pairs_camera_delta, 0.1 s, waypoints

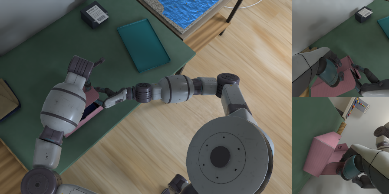R -262 -34 1485, -85 -49 16, -51 75 -41, 0, tips 26 51 152, 30 68 154, 5 69 154. L -281 -39 1385, 17 62 77, 71 46 -53, 26, tips 25 -48 148, 30 -95 154, 6 -94 155. Base. Camera 1509, 11 -39 -91

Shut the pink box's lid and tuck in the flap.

R: position x=-1 y=-2 z=-1 rotation rx=-0.8 ry=-0.6 rz=-0.3 thumb thumb_x=-2 thumb_y=+23 thumb_z=-10 index index_x=-1 index_y=-15 index_z=-6 middle middle_x=+1 middle_y=-9 middle_z=-5 | L: position x=+2 y=+3 z=-3 rotation rx=-8.6 ry=+7.8 rz=-3.9 grip=+27 thumb thumb_x=-3 thumb_y=+26 thumb_z=+6 index index_x=+0 index_y=+0 index_z=+0 middle middle_x=+0 middle_y=-1 middle_z=+0 | base forward=+0 left=+0 turn_left=+0.0
